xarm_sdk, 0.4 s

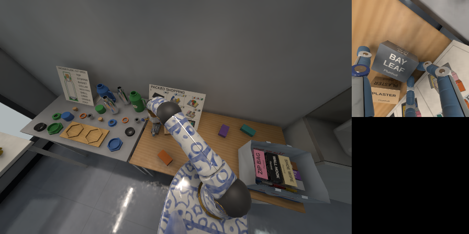R 439 437 28, 2 -1 -100, 100 3 2, 78, tips 0 -95 141, 20 11 147, -20 12 147. Base. Camera 9 170 847, 55 14 -83, 26 -97 0
arm.set_servo_cartesian([438.9, 437.0, 28.2, 179.0, 0.6, 91.5])
arm.set_gripper_position(467)
arm.move_thumb(0.0, -95.2, 140.9)
arm.move_index(19.9, 11.5, 146.8)
arm.move_middle(-19.7, 11.8, 146.9)
base.move(0.0, 0.0, 0.0)

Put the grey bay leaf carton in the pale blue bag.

arm.set_servo_cartesian([438.5, 437.2, 28.1, 178.9, 0.5, 91.5])
arm.set_gripper_position(433)
arm.move_thumb(0.0, -87.3, 144.7)
arm.move_index(15.9, 8.5, 147.8)
arm.move_middle(-15.8, 8.8, 147.9)
base.move(0.1, 0.0, 0.0)
